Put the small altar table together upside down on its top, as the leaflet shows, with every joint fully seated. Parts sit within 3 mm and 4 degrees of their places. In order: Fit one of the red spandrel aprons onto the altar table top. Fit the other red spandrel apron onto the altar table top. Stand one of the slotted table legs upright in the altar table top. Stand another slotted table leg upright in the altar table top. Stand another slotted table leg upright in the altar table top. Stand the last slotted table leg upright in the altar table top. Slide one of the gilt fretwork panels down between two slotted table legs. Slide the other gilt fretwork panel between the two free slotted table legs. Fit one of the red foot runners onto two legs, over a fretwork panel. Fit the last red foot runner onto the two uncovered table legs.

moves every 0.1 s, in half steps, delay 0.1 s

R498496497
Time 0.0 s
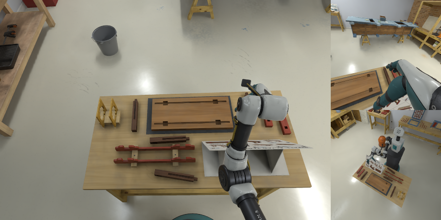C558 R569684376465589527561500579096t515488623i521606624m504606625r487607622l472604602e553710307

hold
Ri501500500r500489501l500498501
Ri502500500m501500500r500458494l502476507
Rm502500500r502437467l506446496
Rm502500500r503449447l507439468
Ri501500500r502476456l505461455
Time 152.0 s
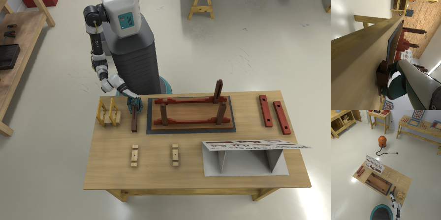C558 R438784423503553415600500503022t514527625i523564625m506564625r491541558l479539553e368782520

Rl501498502
hold
Rt505529489
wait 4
R501478502
R503456500
R508432497502500499500
R515424496507498499500
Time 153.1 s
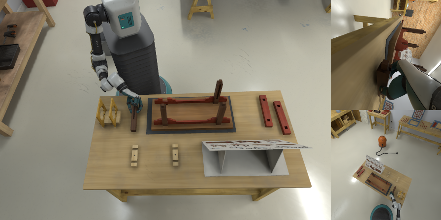C558 R438781423503553415600500503022t515527624i523564625m506564625r491541558l479538554e368782518

R526412497520498500500
R538406500530500499500
R545410502537502499500
R545422505540500499500
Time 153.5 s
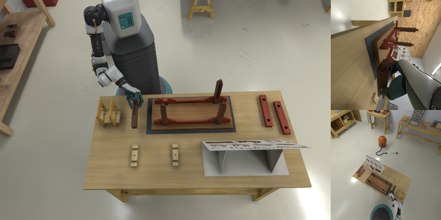C558 R443764422504565424600499504022t516527624i523564625m506564625r491541558l479538554e380776501

R545430508541500501500
R546432510541500501500
R549432510543500499500
R549432510543498499500
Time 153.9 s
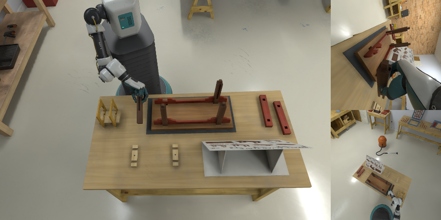C558 R451753424503581442600498503022t516527624i523564625m506564625r491541558l479538554e391767490

R546434510540498499500
R546434510540498499500
R546434510540500499500
R547432508541498501500
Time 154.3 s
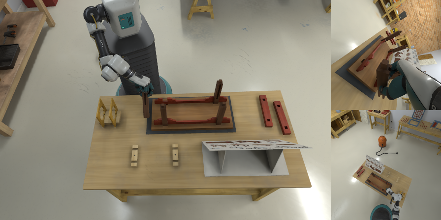C558 R460741426504594467600497503022t516527624i523564625m506564625r491541558l479538554e402753478

R547434508541498501500
R547436508540498499500
R546438507540500499500
R546436507540500499500
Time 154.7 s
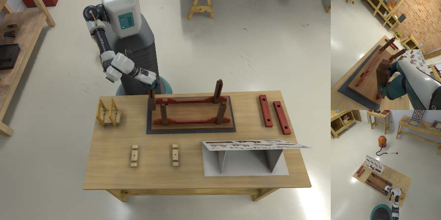C558 R470728429504600498600496503022t516527624i523564625m506564625r491541558l479538554e411732470

R549438507541500501500
R546448507540500499500
R541468511540500502500
R534490511538500503500
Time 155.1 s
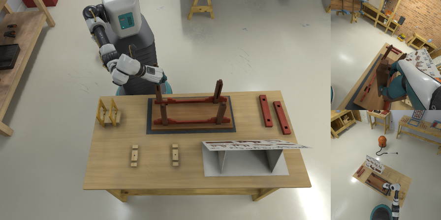C558 R479717431504597526600495502022t516527624i523564625m506564625r491541558l479538554e415713466

R527518515537500504500
R518540514532502505500
R509558511524502504500
R503562510515500503500
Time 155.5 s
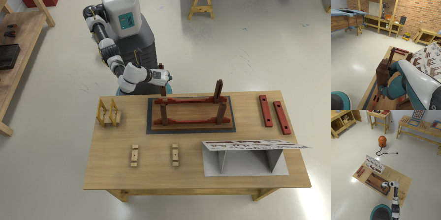C558 R483720433501589546600498502022t516527624i523564625m506564625r491541558l479538554e417708466

R497556510508500504500
R497540510504500502500
R499526506501500502500
R501520504
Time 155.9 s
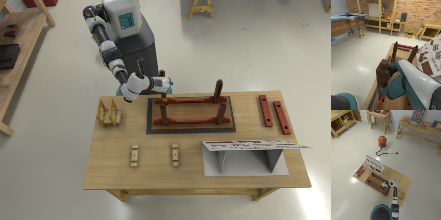C558 R483732435499585553600500501022t516527624i523564625m506564625r491541558l479538554e416714467

hold
hold
hold
hold
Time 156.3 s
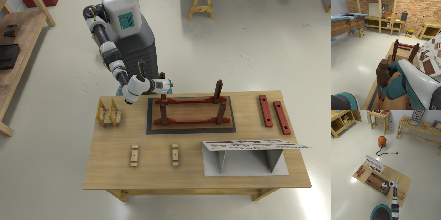C558 R484734435499585553600500501022t516527624i523564625m506564625r491541558l479538554e416715467

hold
hold
R499498506
hold
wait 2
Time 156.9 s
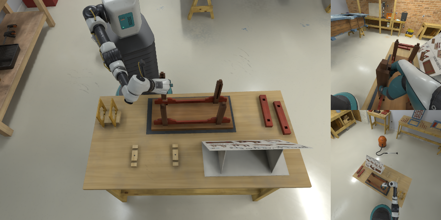C558 R483734435499585553600500501022t516527624i523564625m506564625r491541558l479538554e416715467

hold
R501498504502496499500
R504500505502492496500
R504504505
R502508506
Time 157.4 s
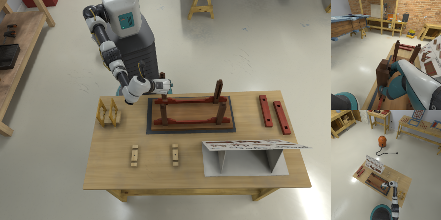C558 R484735435498584554600499505022t516527624i523564625m506564625r491541558l479538554e416713467

R499510506
R499510506
R500508503
R500508503
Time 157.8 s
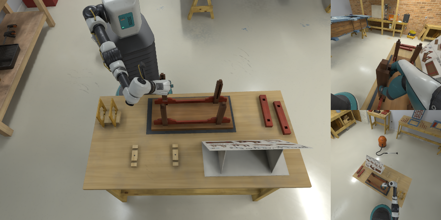C558 R484737435499584554600498505022t516527624i523564625m506564625r491541558l479538554e416714467

R501508504
R499510506
R499510506
R501510504
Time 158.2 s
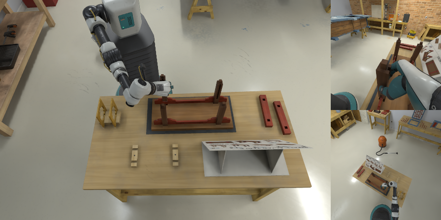C558 R484740435499584554600498505022t516527624i523564625m506564625r491541558l479538554e416715467

R501508504
R501508504
R498508504
R498508504
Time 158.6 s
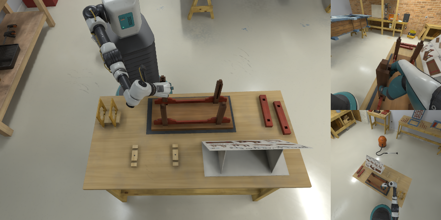C558 R484742435499584554600498505022t516527624i523564625m506564625r491541558l479538554e416717467

R500504503
R501500504
hold
hold
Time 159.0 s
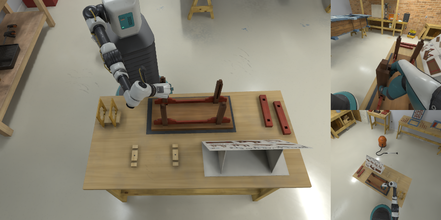C558 R484743435499584554600499505022t516527624i523564625m506564625r491541558l479538554e416717467

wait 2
R501498504
R501500504
R501504504
R500506503
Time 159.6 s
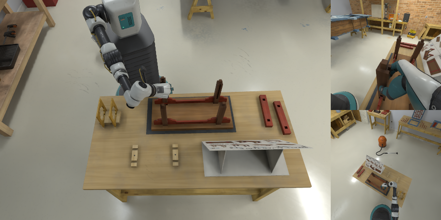C558 R484744435499584554600499505022t516527624i523564625m506564625r491541558l479538554e416718468

R500508503
R500508503
R501508504
R499508506
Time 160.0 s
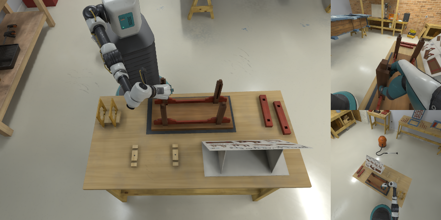C558 R484746435499584554600499505022t516527624i523564625m506564625r491541558l479538554e416718468

R499508506
R499508506
R500508503
R500508503
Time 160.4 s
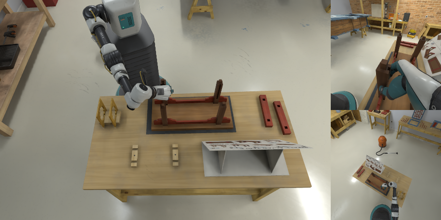C558 R484748435499584554600499505022t516527624i523564625m506564625r491541558l479538554e416720468

R501508504
R501508504
R501510504
R501508504
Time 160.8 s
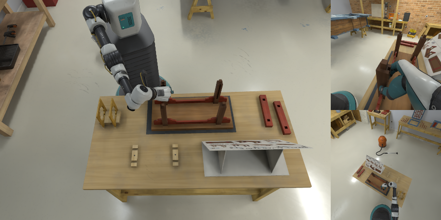C558 R484751435499584554600499505022t516527624i523564625m506564625r491541558l479538554e416720468

R499508506
R499508506
R498508504
R500508503
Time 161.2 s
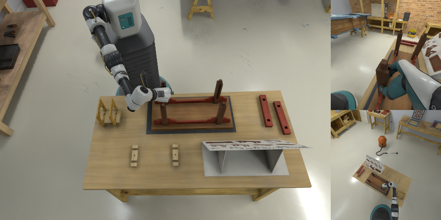C558 R484753435499584554600499505022t516527624i523564625m506564625r491541558l479538554e416721468

hold
hold
hold
hold
hold
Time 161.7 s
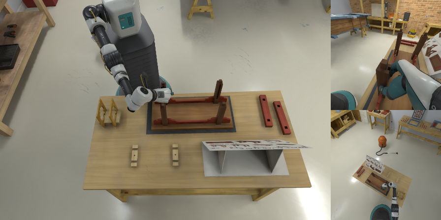C558 R484754435499584554600498505022t516527624i523564625m506564625r491541558l479538554e416721468

R499500506t501515496i499492498m500493497
Rt499500500i500499500m500499500
Rt500498500i500502500m500502500
Rt500496500i500504500m500504500
Rt500491500i500511500m500511500r500500502l500500501
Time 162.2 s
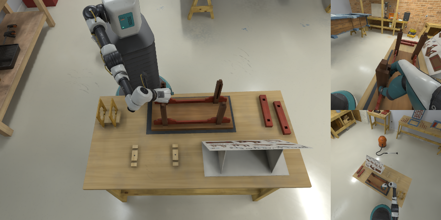C558 R484754435499584554600498505025t516525625i523565626m506565625r491541558l479538554e416721468

Rt500489500i500513500m500513500r500500504l500500503
Rt499493500i500509500m500509500
R501496504i500503500
Rt500501500r499500502l500500501
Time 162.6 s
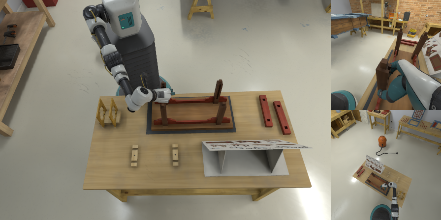C558 R484754435499584554600499505048t516515625i523578626m507578625r491540561l479538557e416722468

Rt500501500l500500501
Rr500500502l500500501
Rr500500502l500501501
Rr500500502l500501501
Rr500500502
R501482504r500500502l500500501
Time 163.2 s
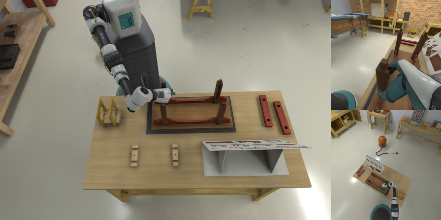C558 R484754435499584554600499505047t515516625i523578626m507578625r490540564l479539559e416721468

R501456504
R500434503
R500426503
R500432503
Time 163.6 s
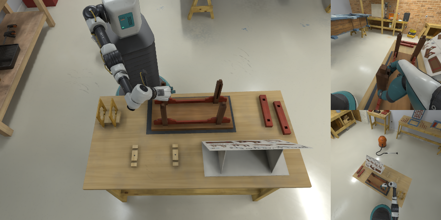C558 R484748435499584554600498505047t515516625i523578626m507578625r490540566l478539560e416719468

R500440500497500500500
R500448497492500499500
R499450496489500499500
R498450494488500497500
